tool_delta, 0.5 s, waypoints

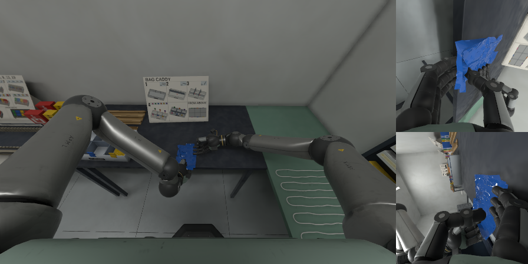R -28 597 432, -98 21 1, 21 98 0, 20, tips 0 27 111, 23 65 147, 0 65 147, -23 65 147. L -69 655 321, 14 73 67, 1 -67 74, 1, tips 0 11 145, 23 -10 146, 0 -8 146, -23 -10 147. Base. Head 0 49. Camera 1431, 0 75 66, 100 0 0

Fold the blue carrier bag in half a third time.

R500502501500500500501t500500500i500501500m500500500r500501500 L498533490521500497499t500497499i500498500m500505498r500499500
